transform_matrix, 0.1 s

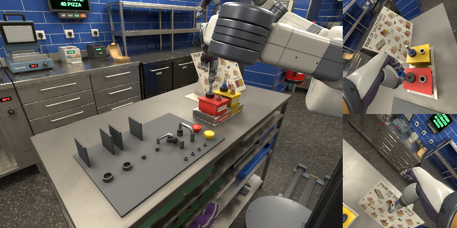R 623 -125 445, 0 0 -100, 100 0 0, 96, tips 15 -12 123, 21 106 124, 4 106 125, -13 107 122, -28 104 102. L 495 83 192, 1 -1 -100, -32 95 -1, 14, tips 15 -33 124, 24 -62 125, 7 -62 125, -10 -43 56, -22 -41 51. Base. Camera 199 843 421, 50 -74 -45, -83 -56 0
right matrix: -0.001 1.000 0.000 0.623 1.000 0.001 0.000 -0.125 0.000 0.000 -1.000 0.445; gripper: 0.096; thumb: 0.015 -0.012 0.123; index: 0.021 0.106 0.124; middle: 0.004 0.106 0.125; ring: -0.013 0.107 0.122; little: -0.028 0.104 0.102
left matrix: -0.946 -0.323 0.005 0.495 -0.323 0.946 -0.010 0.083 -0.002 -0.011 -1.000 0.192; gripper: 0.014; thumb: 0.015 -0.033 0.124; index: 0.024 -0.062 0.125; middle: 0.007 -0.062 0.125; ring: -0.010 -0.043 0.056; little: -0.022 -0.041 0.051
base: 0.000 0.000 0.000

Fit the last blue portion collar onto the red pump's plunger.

left matrix: -0.947 -0.322 0.006 0.495 -0.322 0.947 -0.010 0.083 -0.002 -0.011 -1.000 0.188; gripper: 0.000; thumb: 0.016 -0.043 0.121; index: 0.023 -0.057 0.123; middle: 0.006 -0.056 0.122; ring: -0.011 -0.042 0.056; little: -0.021 -0.041 0.051
